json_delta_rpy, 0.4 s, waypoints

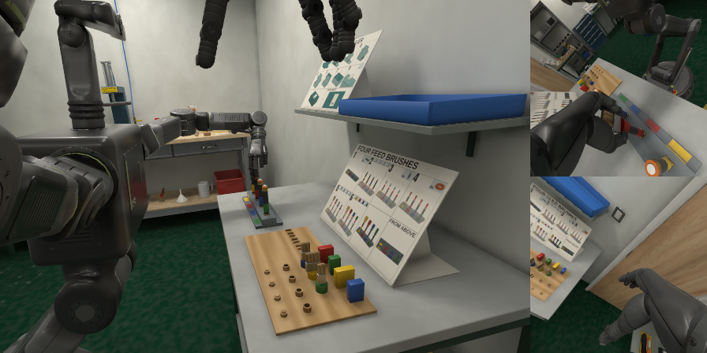R 325 -422 498, 1 0 -100, 100 -1 1, 96, tips 15 -12 123, 21 106 124, 4 106 125, -13 107 122, -28 104 102. L 443 422 148, 1 -1 -100, 29 96 0, 21, tips 14 -29 124, 24 -64 125, 6 -64 125, -10 -43 56, -22 -42 51. Base. Camera 255 -701 462, 19 94 -28, 97 -22 -7

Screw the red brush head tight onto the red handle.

{"right": {"position": {"x": 0.8, "y": -1.1, "z": -0.4}}, "left": {"position": {"x": 0.9, "y": -0.5, "z": -0.1}, "rotation": {"roll": 0.2, "pitch": 0.4, "yaw": -34.3}, "grip": 0.08, "thumb": {"thumb_x": 0.0, "thumb_y": 1.1, "thumb_z": 0.0}, "index": {"index_x": 0.2, "index_y": -0.9, "index_z": 0.1}, "middle": {"middle_x": 0.0, "middle_y": -1.0, "middle_z": 0.0}, "ring": {"ring_x": -0.1, "ring_y": -0.2, "ring_z": -0.2}, "little": {"little_x": 0.3, "little_y": 0.0, "little_z": 0.0}}}
